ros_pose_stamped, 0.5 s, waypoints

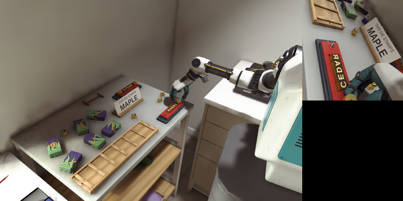R 437 -485 906, -1 0 -100, 80 60 0, 18, tips 15 30 124, 24 62 125, 7 64 125, -10 43 55, -22 42 51. Base. Camera 144 561 1654, 33 -75 -58, -90 -43 4
pose: {position: {x: 0.4369, y: -0.4846, z: 0.9056}, orientation: {x: -0.448, y: -0.894, z: 0.000, w: 0.004}}
gripper: {position: 0.0184}
thumb: {thumb_x: 0.0150, thumb_y: 0.0300, thumb_z: 0.1236}
index: {index_x: 0.0243, index_y: 0.0624, index_z: 0.1254}
middle: {middle_x: 0.0068, middle_y: 0.0643, middle_z: 0.1250}
ring: {ring_x: -0.0103, ring_y: 0.0426, ring_z: 0.0554}
little: {little_x: -0.0222, little_y: 0.0423, little_z: 0.0506}
base: {forward: 0.0000, left: 0.0000, turn_left: 0.000}

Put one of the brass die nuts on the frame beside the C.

pose: {position: {x: 0.4359, y: -0.4844, z: 0.9058}, orientation: {x: -0.760, y: -0.649, z: -0.004, w: 0.001}}
gripper: {position: 0.0033}
thumb: {thumb_x: 0.0178, thumb_y: 0.0443, thumb_z: 0.1196}
index: {index_x: 0.0222, index_y: 0.0533, index_z: 0.1232}
middle: {middle_x: 0.0058, middle_y: 0.0555, middle_z: 0.1210}
ring: {ring_x: -0.0106, ring_y: 0.0421, ring_z: 0.0558}
little: {little_x: -0.0218, little_y: 0.0423, little_z: 0.0505}
base: {forward: -0.0001, left: -0.0001, turn_left: 0.000}
